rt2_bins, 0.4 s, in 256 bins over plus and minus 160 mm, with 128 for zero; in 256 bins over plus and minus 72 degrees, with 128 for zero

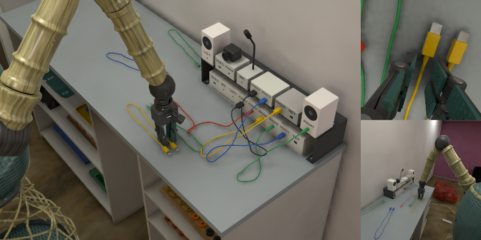R 576 -322 871, 0 0 -100, -99 13 0, 23. Base. Camera -214 -1402 2202, 45 57 -68, 76 -65 -4

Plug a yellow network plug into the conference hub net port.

0 127 120 125 123 128 128 202 128 128 128
